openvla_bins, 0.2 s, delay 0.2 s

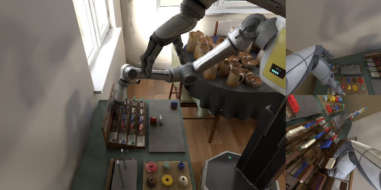R -160 74 1135, -44 60 67, -1 74 -67, 22, tips 14 24 134, 16 75 135, 7 49 68, -11 47 60. L 63 -90 560, 4 77 64, 91 -29 30, 104, tips 9 10 133, 25 -112 135, 6 -113 135, -11 -113 131. Base. Camera 888, -3 -77 -64

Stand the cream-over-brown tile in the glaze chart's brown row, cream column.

128 130 128 128 128 128 57 128 123 129 127 133 129 128 128 128 128 128 128 128 128 128 128 128 128 255 128 128 128 128 128 128 128 128 128 128 128 128 128 128 128
